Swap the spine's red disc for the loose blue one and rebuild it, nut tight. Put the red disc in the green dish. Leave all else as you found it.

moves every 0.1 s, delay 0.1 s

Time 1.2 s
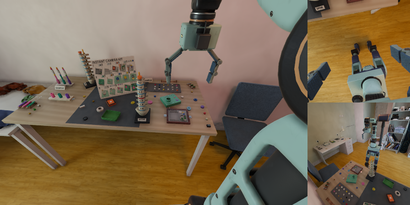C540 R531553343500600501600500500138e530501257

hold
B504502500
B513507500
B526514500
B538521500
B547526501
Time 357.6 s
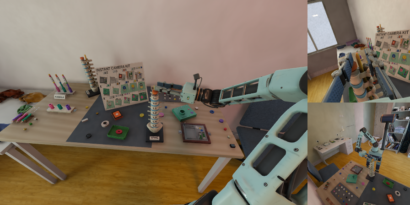C540 R509580379408500539539500592038e580523286

R534497487
R530498488
R524498490
R516499494
R510500496
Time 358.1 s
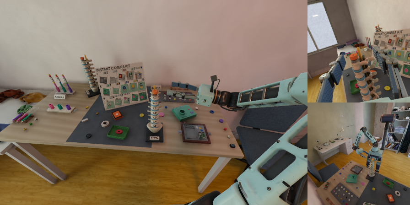C540 R524578373408500539539500592071e582522279

R505500498
hold
hold
hold
hold
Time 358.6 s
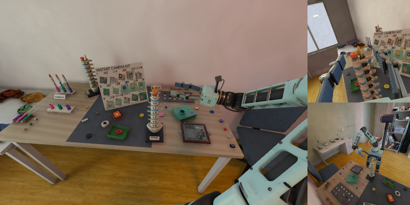C540 R528578371408500539539500592070e583522278

hold
hold
hold
hold
hold
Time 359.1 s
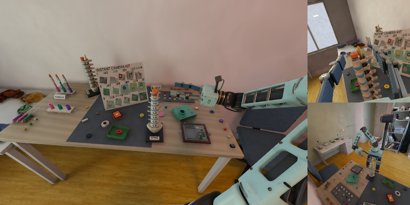C540 R528578371408500539539500592071e583522278

done
